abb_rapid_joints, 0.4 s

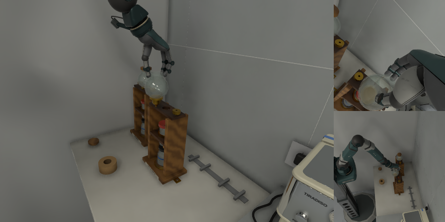R joints 10 30 125 -12 0, 551 -70 406, -1 0 -100, 99 -17 0, 41, tips 15 18 124, 21 73 126, 4 74 125. Torso joints 902. Base. Camera 153 -530 540, 64 65 -41, 72 -69 4
MoveAbsJ [9.9,30.0,125.3,-12.1,-0.1], vmax, fine, tool0;
g_MoveTo 40.9;
Set_thumb [15.0,18.0,124.3];
Set_index [21.4,73.4,125.7];
Set_middle [3.8,74.5,125.1];
Set_torso [902.5];
Set_base [0.0,0.0,0.0];

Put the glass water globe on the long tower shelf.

MoveAbsJ [11.2,32.7,118.8,-8.8,-0.4], vmax, fine, tool0;
g_MoveTo 26.1;
Set_thumb [16.1,33.2,121.8];
Set_index [20.9,63.3,123.9];
Set_middle [4.0,69.2,123.8];
Set_base [-0.1,0.0,0.0];
